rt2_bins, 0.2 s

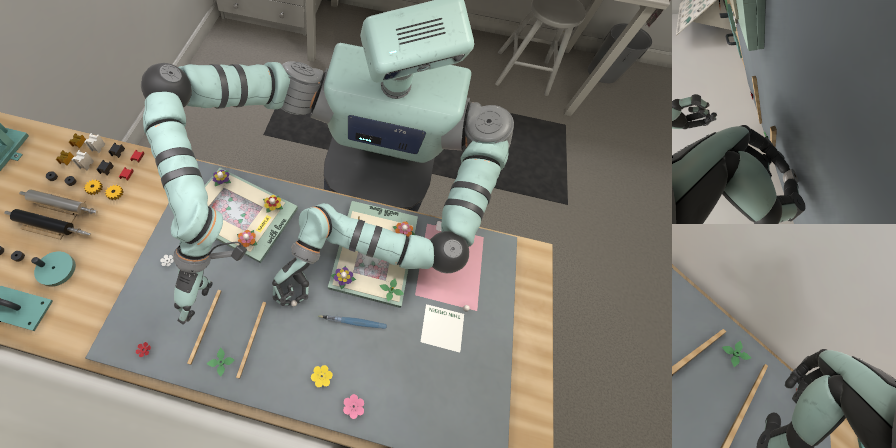R 643 -288 103, 0 0 -100, 99 -17 0, 21, tips 14 16 91, 14 63 91, 5 36 62. L 574 -112 17, 69 40 -61, -50 87 1, 5, tips 15 -25 91, 16 -48 92, 5 -38 53. Base. Camera 812 14 911, -46 -8 -88, -24 97 4

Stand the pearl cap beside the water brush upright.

0 128 128 128 128 128 128 189 128 128 128 128 128 128 128 128 128 128 128 128 128 128 128 227 128 130 128 128 126 128 128 128 128 128 128 128
